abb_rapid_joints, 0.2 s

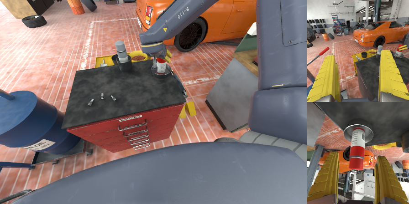R joints 125 20 -135 118 -141 86 -75, 638 -192 179, 62 -34 -71, 49 87 1, 97. L joints 4 60 60 125 -109 85 -23, 420 532 445, 93 -37 -7, -37 -93 3, 110. Camera 89 -17 538, 55 -14 -83, -24 -97 0
T_ROB_R: MoveAbsJ [124.6,19.9,-135.1,118.1,-140.5,85.9,-74.7], vmax, fine, tool0;
T_ROB_R: g_MoveTo 96.7;
T_ROB_L: MoveAbsJ [3.9,59.9,59.7,124.9,-109.3,85.1,-23.0], vmax, fine, tool0;
T_ROB_L: g_MoveTo 110.1;

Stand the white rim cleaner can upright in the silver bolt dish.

T_ROB_R: MoveAbsJ [127.5,19.4,-133.6,120.0,-137.5,87.5,-75.5], vmax, fine, tool0;
T_ROB_R: g_MoveTo 95.8;
